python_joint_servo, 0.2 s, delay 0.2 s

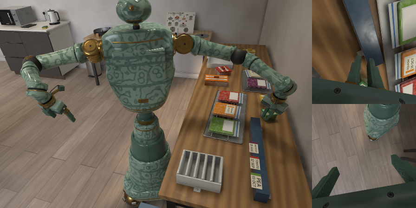R joints 51 83 -53 115 144 -124 100, 296 -398 1093, -31 15 -94, 42 91 0, 110. L joints 20 76 -25 62 120 -110 139, 304 645 986, -18 -13 -98, -79 -57 22, 14. Torso joints 448. Base. Camera 1166 30 1702, -83 3 -55, 7 100 -6
right.servo_j([0.895, 1.447, -0.918, 2.004, 2.514, -2.164, 1.744])
right.gripper.move(0.110)
left.servo_j([0.352, 1.331, -0.431, 1.088, 2.094, -1.912, 2.421])
left.gripper.move(0.014)
torso.move(0.448)
base.move(0.000, 0.000, 0.000)

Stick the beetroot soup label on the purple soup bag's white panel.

right.servo_j([0.897, 1.448, -0.918, 2.015, 2.515, -2.165, 1.754])
left.servo_j([0.346, 1.332, -0.427, 1.081, 2.095, -1.904, 2.408])
base.move(0.022, -0.052, -0.111)
